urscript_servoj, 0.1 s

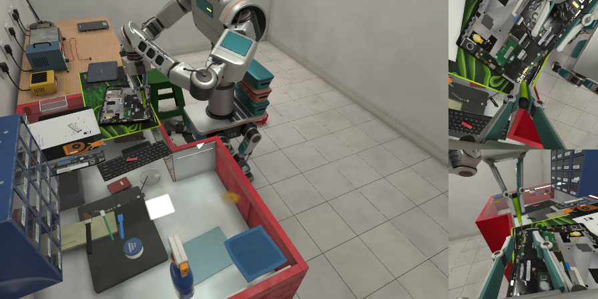R joints 49 26 -66 99 -96 38 -55, 521 111 897, 10 95 -30, 99 -10 3, 42. L joints 70 39 -60 107 131 -141 -144, 527 233 924, 0 0 -100, -98 -19 0, 13. Torso joints 268. Camera 670 1339 1595, -33 -65 -68, -90 43 3
servoj([0.8566, 0.4519, -1.1472, 1.7215, -1.6744, 0.6581, -0.9638]) # right
rq_move(181) # right
servoj([1.2214, 0.6808, -1.0386, 1.8622, 2.2897, -2.4568, -2.5133]) # left
rq_move(232) # left
set_torso([0.268])

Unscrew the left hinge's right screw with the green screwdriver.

servoj([1.1907, 0.6683, -0.9998, 1.8616, 2.3054, -2.5068, -2.7025]) # left
rq_move(254) # left
